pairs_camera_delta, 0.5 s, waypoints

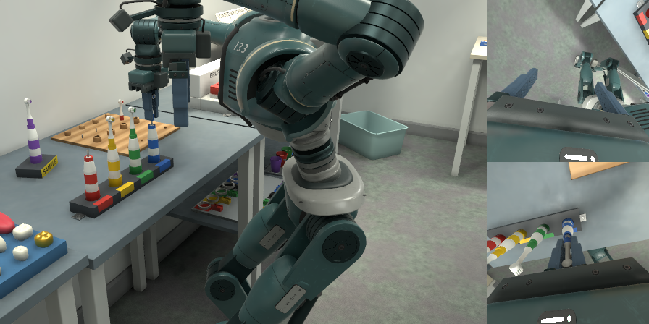R -237 -124 1324, -2 92 40, 44 -35 83, 13. L -95 -88 800, -1 92 40, -8 -40 91, 110. Base. Camera 1381, 1 -92 -40

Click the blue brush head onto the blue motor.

R: position x=+0 y=+16 z=+7 rotation rx=+0.1 ry=+0.3 rz=+0.3 grip=-13 | base forward=+0 left=+0 turn_left=+0.0
